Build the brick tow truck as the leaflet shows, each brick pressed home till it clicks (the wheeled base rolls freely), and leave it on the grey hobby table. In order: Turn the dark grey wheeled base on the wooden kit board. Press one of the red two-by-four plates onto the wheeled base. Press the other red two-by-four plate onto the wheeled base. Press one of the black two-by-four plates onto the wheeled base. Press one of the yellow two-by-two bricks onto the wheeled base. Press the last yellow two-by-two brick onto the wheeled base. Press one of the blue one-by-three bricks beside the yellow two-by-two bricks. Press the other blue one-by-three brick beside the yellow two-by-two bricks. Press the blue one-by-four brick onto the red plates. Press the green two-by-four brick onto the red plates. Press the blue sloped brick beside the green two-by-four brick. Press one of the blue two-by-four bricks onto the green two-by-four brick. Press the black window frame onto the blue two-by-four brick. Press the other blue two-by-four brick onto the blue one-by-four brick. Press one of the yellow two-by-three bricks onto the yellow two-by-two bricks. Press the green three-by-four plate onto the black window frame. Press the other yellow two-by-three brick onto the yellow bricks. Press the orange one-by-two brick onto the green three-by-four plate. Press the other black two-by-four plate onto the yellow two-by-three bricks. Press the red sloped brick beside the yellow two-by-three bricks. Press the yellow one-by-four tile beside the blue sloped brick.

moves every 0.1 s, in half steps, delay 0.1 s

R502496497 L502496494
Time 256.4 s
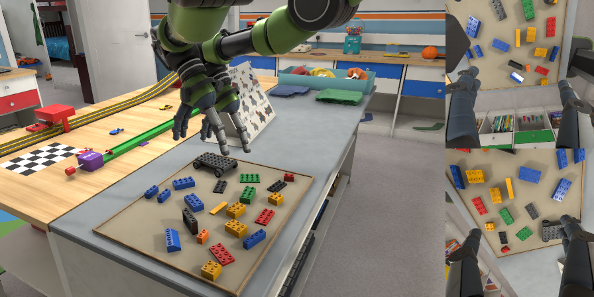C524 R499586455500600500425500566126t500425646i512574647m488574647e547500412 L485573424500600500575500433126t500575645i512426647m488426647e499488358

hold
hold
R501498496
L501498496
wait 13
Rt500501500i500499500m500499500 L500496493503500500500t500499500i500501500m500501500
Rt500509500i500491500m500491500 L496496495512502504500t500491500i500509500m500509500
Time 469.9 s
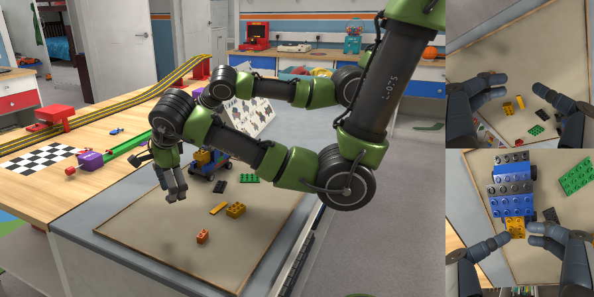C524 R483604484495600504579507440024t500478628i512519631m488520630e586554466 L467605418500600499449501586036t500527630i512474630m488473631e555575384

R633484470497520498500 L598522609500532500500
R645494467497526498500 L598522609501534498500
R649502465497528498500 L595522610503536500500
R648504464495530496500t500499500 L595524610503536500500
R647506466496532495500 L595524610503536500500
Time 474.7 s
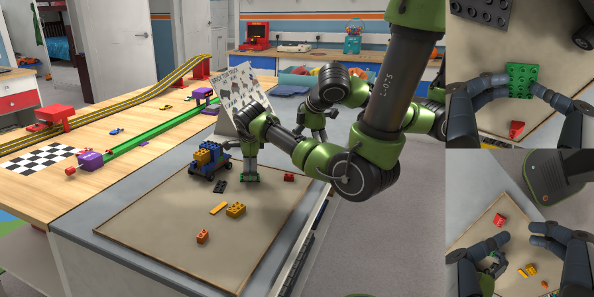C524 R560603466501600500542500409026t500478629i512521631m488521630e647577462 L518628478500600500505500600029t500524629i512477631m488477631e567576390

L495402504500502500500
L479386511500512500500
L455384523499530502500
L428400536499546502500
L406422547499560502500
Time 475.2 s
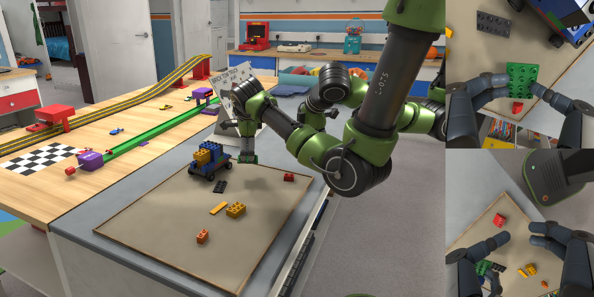C524 R560603465501600500542500409026t500478629i512521631m488521630e647577462 L515610480500600500511500599029t500523630i512477631m488477631e563575395

L392446553500564500500
L384460557500564500500
L393474552500554500500
L416488541500538500500
L445502526502522501500
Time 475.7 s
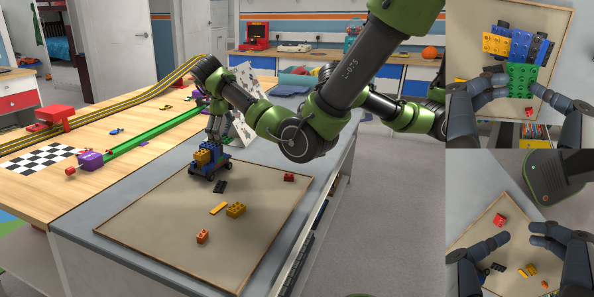C524 R560603466501600500542500409026t500478629i512521631m488521630e647577462 L494599490500600500551501586029t500523630i512477631m488477631e542565414

L472508514502510501500
L489508504
L499506502
hold
hold
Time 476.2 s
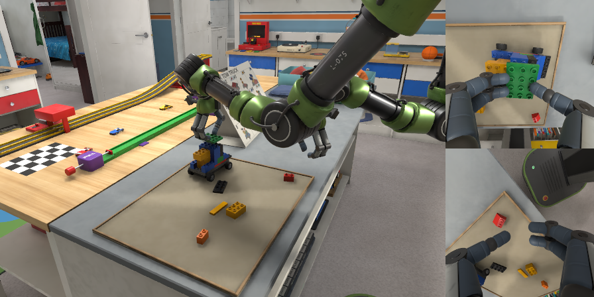C524 R560603465501600500542500409026t500478629i512521631m488521630e647577462 L487600494499600500559500581029t500523630i512477631m488477631e536560419

hold
L503510500501502498500
L503520500502504497500
L501522498
L500516500
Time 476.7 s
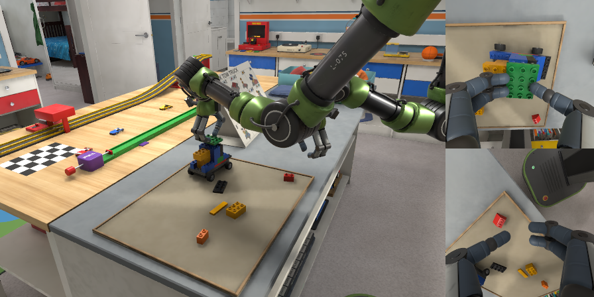C524 R560603466501600500542500409026t500478629i512521631m488521630e647577462 L487602494500600501560499580029t500523630i512477631m488477631e536560419

L500508500
L502506501
L503504500
L503504500
hold
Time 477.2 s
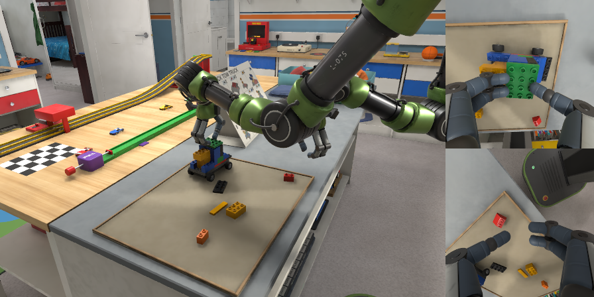C524 R560603466501600500542500409026t500478629i512521631m488521630e647577462 L487604494501600501560499580029t500523630i512477631m488477631e536560419

L501502498
hold
hold
hold
L502508497
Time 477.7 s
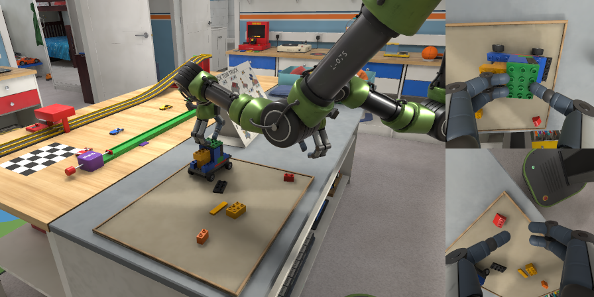C524 R560603466501600500542500409026t500478629i512521631m488521630e647577462 L487604494501600501560499580029t500523630i512477631m488477631e536560419

L504516495
L504526495
L505536494500500500500
L506546492
L507552490
L507550490
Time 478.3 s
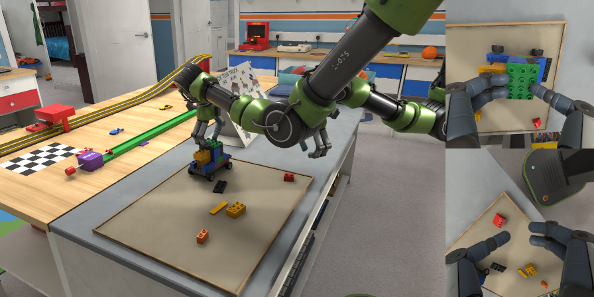C524 R560603465500600500542500409026t500478629i512521631m488521630e647577462 L487605494500600503560498580030t500524628i512477629m488477629e536560418

L507544490
L506532492
L505518494
L504506495
L502496497
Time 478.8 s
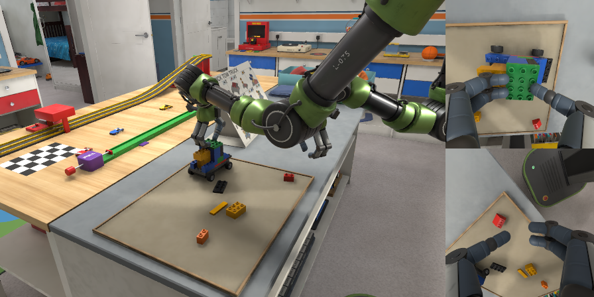C524 R560603465500600500542500409026t500478629i512521631m488521630e647577462 L487606494500600503560497580030t500524627i512477629m488477629e536560418

L502496497
hold
hold
hold
hold
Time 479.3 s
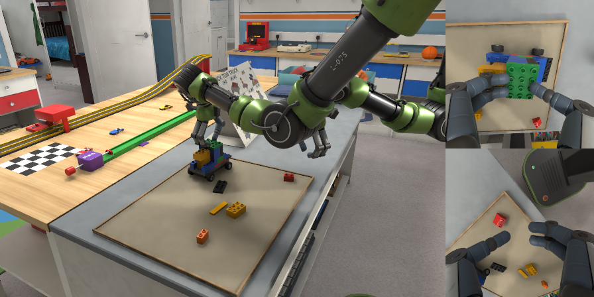C524 R560603466501600500542500409026t500478629i512521631m488521630e647577462 L487605494501600502560498580029t500523629i512477631m488477630e536560418

Rt500503500i500498500m500497500 L504498498t500497499
Rt500505498i500496499m500497499 L503496500t500499500i500501500m500501500
Rt500502500i500498500m500498500 L503492500t500501500i500499500m500499500
Rt500505498i500496499m500496499 L502486497t500502500i500497500m500497500
Rt500499501i500500501m500500501 L502468487500498500500t500504500i500496500m500496500
Rt500499501i500501500 L500452470500492500500t500506500i500495500m500495500
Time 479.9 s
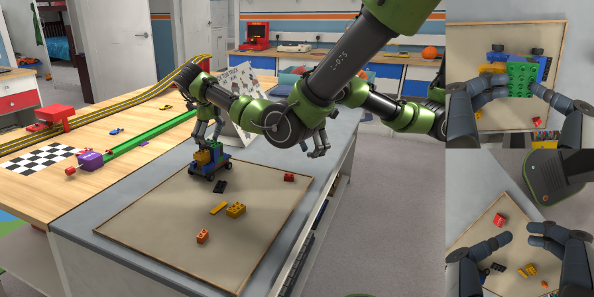C524 R560603466501600500542500409019t500481628i512518630m488518630e647577462 L487604494501600501560498580031t500524630i512476631m488476631e536560418

L499456432500480500500
L498470393500466500500
L499488363500450500500
R498500496 L498500350498438499500
R482504487500496500500 L499506349498430499500
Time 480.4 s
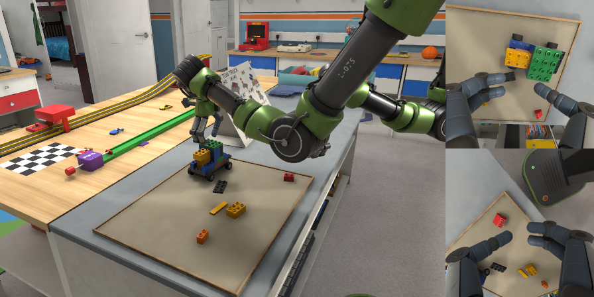C524 R560603466501600500542500409021t500481629i512519630m488519631e647577462 L486598480500600502547498588042t500530630i512471631m488471631e541566409

R459510474500492500500 L498508350498426499500
R431518458500486500500 L498510350497422500500
R411524445500482500500 L497510349497418500500
R400526437499476502500 L498510350497418500500
R396526436499472502500 L498508350497418500500
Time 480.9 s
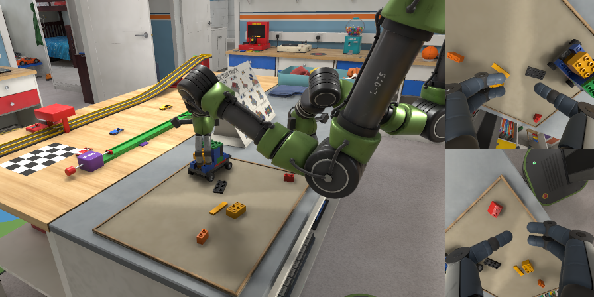C524 R551605460501600500547500412021t500481629i512519630m488519631e639577460 L486599449500600501496499600042t500530630i512471631m488471631e556575390

R397526434499470502500 L498508350497422500500
R396528436499468502500 L498508350497426500500
R396528436499468502500 L498510350497432500500
R394528434499470502500 L499510353497440500500
R396528436499472504500 L500508374497454500500
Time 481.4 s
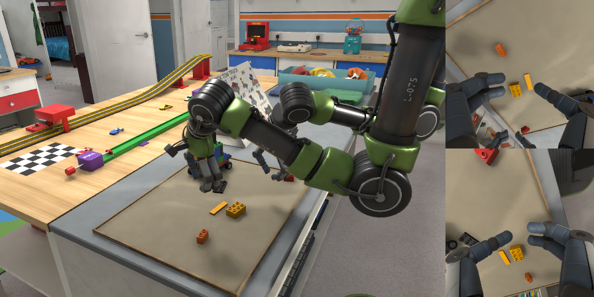C524 R529611447501600500564499424021t500481629i512519630m488519631e621573455 L485601419500600501445499583042t500530630i512471631m488471631e571577381

R400530437499476504500 L501506400497468500500
R419532448500482503500 L502502438497482500500
R442530464499488502500
R469526479
R487520490 L501498498
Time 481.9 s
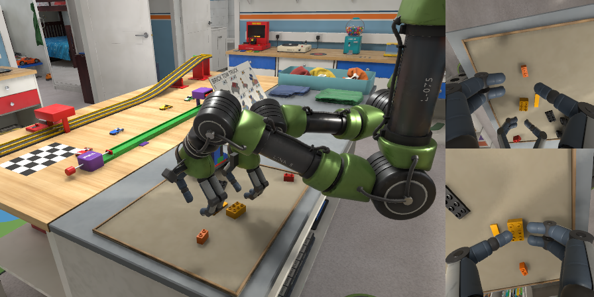C524 R510618435501600500576500435021t500481629i512519630m488519631e605566449 L484603400500600500427500569042t500530630i512471631m488471631e578577379

hold
hold
hold
hold
hold
hold
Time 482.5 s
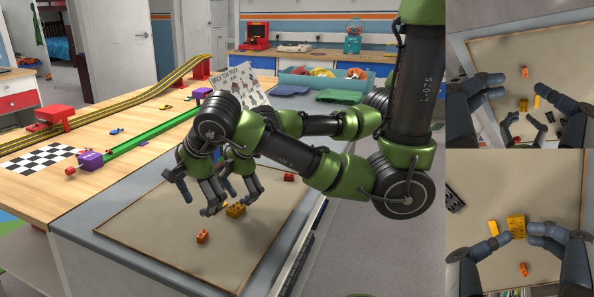C524 R508620434500600500576500435021t500481629i512519630m488519631e604565449 L484603400500600499427500569042t500530630i512471631m488471631e577577379

R503498502
hold
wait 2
R500512500
R499522502
R499528502502502501500
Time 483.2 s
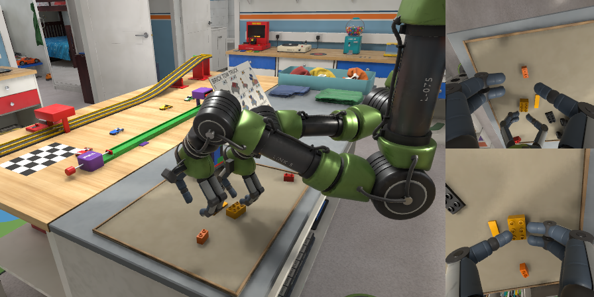C524 R508621434500600500576500435021t500481629i512519630m488519631e604565449 L484603400500600499427500569042t500530630i512471631m488471631e577577379

R499526502
R500518500
R503512500
R503506500
hold
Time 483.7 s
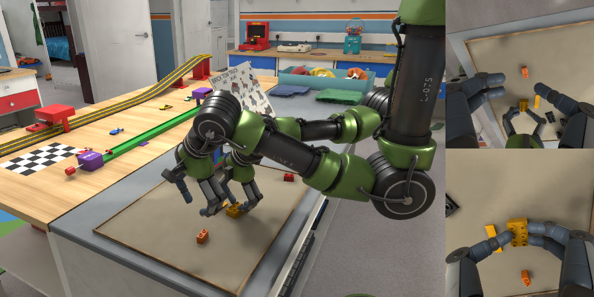C524 R507626434500600500576500435021t500481629i512519630m488519631e603565448 L484603400500600499427500569042t500530630i512471631m488471631e577577379

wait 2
Rt500504501i500495501m500495500
hold
Rt500505500i500495500m500495500
Rt500505500i500494500m500495500
Rt500502499i500498499m500498499
